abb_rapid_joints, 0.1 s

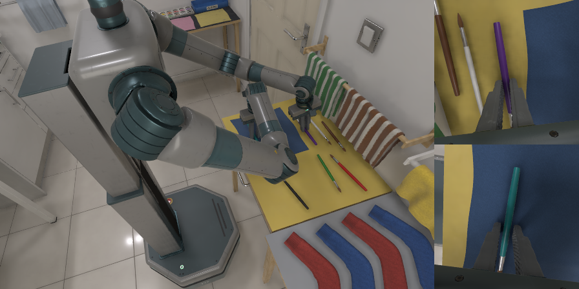R joints 44 3 -80 91 43 -96 -8, 449 104 775, 1 0 -100, 100 -1 1, 21. L joints 48 13 -65 73 38 -82 -38, 683 58 777, 21 0 -98, -98 1 -21, 12. Torso joints 816. Base. Camera 132 -585 1641, 12 63 -77, 95 -30 -9
T_ROB_R: MoveAbsJ [44.0,2.6,-80.1,90.8,43.3,-95.7,-8.1], vmax, fine, tool0;
T_ROB_R: g_MoveTo 21.2;
T_ROB_L: MoveAbsJ [48.3,12.7,-65.0,73.0,37.9,-81.8,-38.3], vmax, fine, tool0;
T_ROB_L: g_MoveTo 11.6;
Set_torso [815.9];
Set_base [0.0,0.0,0.0];

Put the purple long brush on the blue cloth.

T_ROB_R: MoveAbsJ [44.6,3.1,-79.4,92.7,44.1,-97.3,-7.5], vmax, fine, tool0;
T_ROB_L: g_MoveTo 9.4;
